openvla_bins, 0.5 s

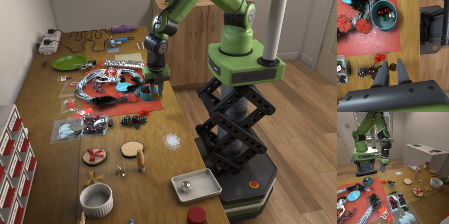R -49 -76 1197, -3 71 70, 96 -17 21, 23. Camera 708, -2 -83 -56

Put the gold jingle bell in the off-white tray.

150 159 79 148 66 100 56
